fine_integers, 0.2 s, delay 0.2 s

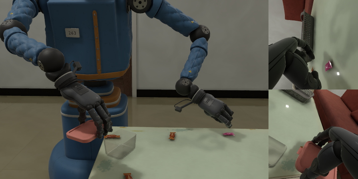R 631 134 148, -11 8 -99, 49 87 2, 79, tips 16 -1 125, 28 94 126, 6 94 124, -17 94 121. L 369 601 49, -15 69 -71, -91 -37 -17, 17, tips 17 -23 108, 26 -70 109, 6 -44 75, -13 -40 67. Camera 1277 289 436, -96 -6 -27, -6 100 -1
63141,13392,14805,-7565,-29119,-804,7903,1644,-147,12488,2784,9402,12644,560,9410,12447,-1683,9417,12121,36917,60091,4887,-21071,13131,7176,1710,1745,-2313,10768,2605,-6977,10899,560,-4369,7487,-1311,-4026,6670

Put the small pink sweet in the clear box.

63126,13406,14792,-7564,-29120,-804,6425,1818,4271,12295,2684,7094,12735,560,7784,12267,-1682,8616,12131,36947,62099,1089,-20441,13854,6814,1732,1745,-2304,10828,2598,-6982,10827,560,-4384,7529,-1306,-4068,6654
